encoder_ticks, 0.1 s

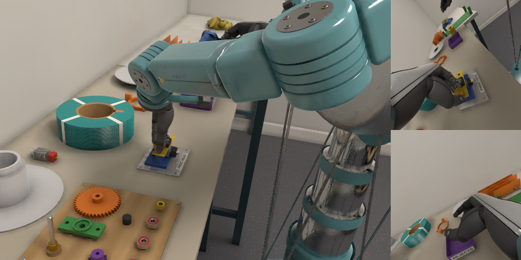R joints -45 95 -45 124 98 77 46, 240 -379 187, 67 63 -39, 68 -74 -2, 22, tips 15 21 124, 15 73 125, 6 44 74. L joints 60 21 -87 74 90 -45 -49, 438 21 66, 0 1 -100, -1 100 1, 17, tips 14 -31 124, 22 -64 126, 4 -63 126. Torso joints 416. Base. Camera 443 686 450, -10 -88 -46, -99 7 9
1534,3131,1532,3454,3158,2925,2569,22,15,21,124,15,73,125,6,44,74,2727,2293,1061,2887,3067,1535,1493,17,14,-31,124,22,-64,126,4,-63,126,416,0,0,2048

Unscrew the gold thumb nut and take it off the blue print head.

1534,3134,1532,3456,3160,2928,2569,22,15,21,124,16,73,125,6,44,75,2706,2337,1048,3003,2805,1616,1909,2,17,-51,119,21,-51,122,5,-55,122,415,0,0,2048
